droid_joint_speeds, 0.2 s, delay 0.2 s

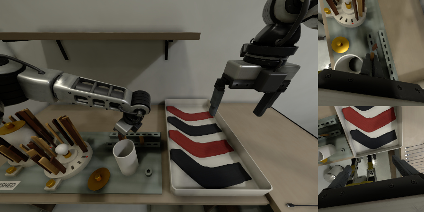R joints 129 51 -101 115 -60 98 -117, 353 -197 375, 0 0 -100, 0 -100 0, 110. L joints 103 24 -113 107 -101 96 -32, 437 162 192, 22 48 -85, 91 -40 1, 7. Torso joints 437. Base. Camera 128 2 547, 82 2 -58, 2 -100 0

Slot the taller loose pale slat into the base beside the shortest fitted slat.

[0.00, 0.00, 0.00, 0.00, 0.00, 0.00, 0.00, 0.00, 0.15, 0.96, -0.39, 0.74, -0.70, -0.28, -0.60, 1.00, 0.000, 0.000, 0.000, 0.00]
